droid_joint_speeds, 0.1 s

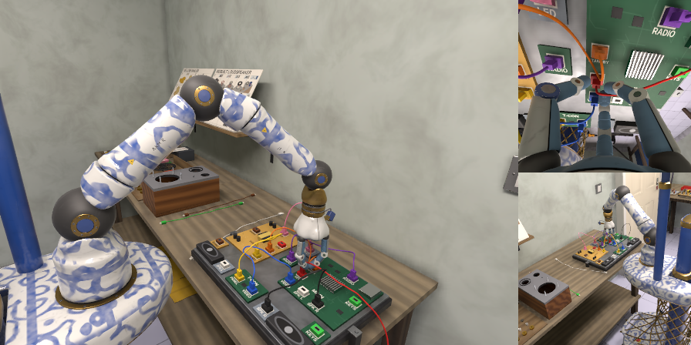R joints 8 42 -18 90 12 51 83, 534 -186 98, -4 -2 -100, -38 -92 4, 16, tips 0 -32 147, 7 3 146, -7 3 146. Torso joints 564. Base. Camera 17 -637 588, 57 75 -33, 80 -60 2

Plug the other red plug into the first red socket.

[0.07, 0.05, -0.02, -0.30, -0.01, 0.24, -0.02, 0.90, 0.000, 0.000, 0.000, 0.000, 0.000, 0.000, 0.000, 0.000, 0.000, 0.000, 0.000, 0.000, 0.00]
